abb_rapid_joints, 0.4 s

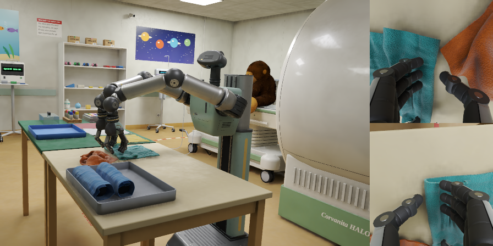R joints 112 1 -136 54 -72 50 -47, 645 -119 840, -14 -1 -99, -99 -9 14, 28, tips 0 -23 145, 23 22 147, 0 22 147, -23 22 146. L joints 116 -8 -144 58 -52 58 -14, 633 33 840, -14 -1 -99, 99 9 -14, 28, tips 0 23 144, 23 -22 147, 0 -22 147, -23 -22 147. Torso joints 573. Base. Camera 1068 1606 1233, -45 -88 -15, -89 45 5
T_ROB_R: MoveAbsJ [111.8,0.8,-135.8,53.7,-71.9,49.6,-46.9], vmax, fine, tool0;
T_ROB_R: g_MoveTo 27.6;
T_ROB_R: Set_thumb [0.0,-23.1,144.6];
T_ROB_R: Set_index [23.0,22.0,147.0];
T_ROB_R: Set_middle [0.0,22.1,146.8];
T_ROB_R: Set_ring [-23.0,21.6,146.0];
T_ROB_L: MoveAbsJ [116.3,-8.3,-144.1,58.3,-51.9,58.5,-14.3], vmax, fine, tool0;
T_ROB_L: g_MoveTo 27.5;
T_ROB_L: Set_thumb [0.0,22.9,144.5];
T_ROB_L: Set_index [23.0,-22.0,146.7];
T_ROB_L: Set_middle [0.0,-22.3,146.5];
T_ROB_L: Set_ring [-23.0,-21.7,146.7];
Set_torso [572.8];
Set_base [0.0,0.0,0.0];

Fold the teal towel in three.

T_ROB_R: MoveAbsJ [110.6,1.7,-134.7,55.0,-71.0,47.4,-45.7], vmax, fine, tool0;
T_ROB_R: g_MoveTo 28.0;
T_ROB_R: Set_thumb [0.0,-23.6,144.8];
T_ROB_R: Set_index [23.0,21.9,147.1];
T_ROB_R: Set_middle [0.0,22.3,146.1];
T_ROB_R: Set_ring [-23.0,21.5,146.4];
T_ROB_L: MoveAbsJ [115.4,-7.3,-142.7,60.2,-51.7,55.8,-13.4], vmax, fine, tool0;
T_ROB_L: g_MoveTo 27.6;
T_ROB_L: Set_thumb [0.0,23.3,144.6];
T_ROB_L: Set_index [23.0,-22.3,146.8];
T_ROB_L: Set_middle [0.0,-22.4,146.6];
T_ROB_L: Set_ring [-23.0,-22.0,146.8];
Set_base [-0.1,-0.1,0.0];
